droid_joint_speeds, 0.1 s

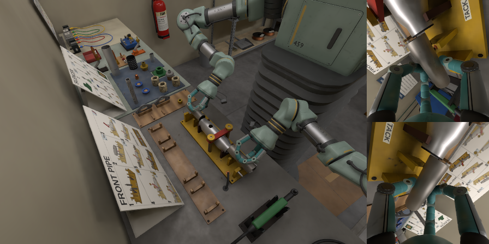R joints 73 51 -122 138 26 -97 139, 452 -227 88, 76 4 -65, 65 -1 76, 25, tips 0 -34 147, 7 12 139, -6 12 139. L joints 58 30 -103 133 44 -123 145, 452 85 88, 76 -4 -65, -65 0 -76, 26, tips 0 34 146, 7 -13 140, -6 -13 139. Torso joints 485. Base. Camera 764 255 687, -30 -57 -76, -84 53 -7

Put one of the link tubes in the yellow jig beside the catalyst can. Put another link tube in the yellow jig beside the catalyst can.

[-0.17, -0.03, 0.09, -0.12, -0.10, 0.05, -0.04, 0.93, 0.000, 0.000, 0.000, 0.000, 0.000, 0.000, 0.000, 0.000, 0.000, -0.05, -0.03, -0.05, -0.12, -0.11, 0.09, 0.00, 0.92, 0.000, 0.000, 0.000, 0.000, 0.000, 0.000, 0.000, 0.000, 0.000, -0.002, 0.000, 0.000, 0.00]
